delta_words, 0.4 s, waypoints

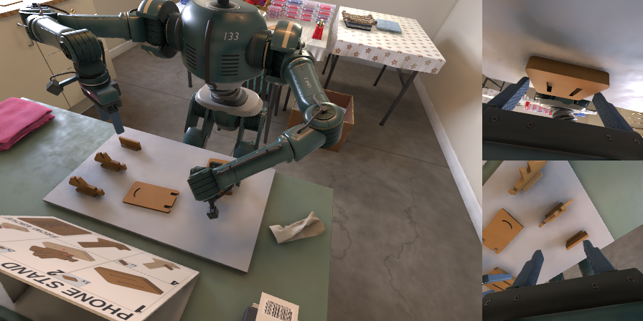R -331 439 532, 0 100 0, -75 0 66, 70. L -20 561 461, 12 69 71, -99 0 17, 110. Base. Camera 1418, 6 73 68, 100 -9 0

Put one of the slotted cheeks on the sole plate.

R left 15 down 22 near 18 cw 27 close 36 L right 16 up 56 near 29 tipnear 3 tipleft 1 B500500500
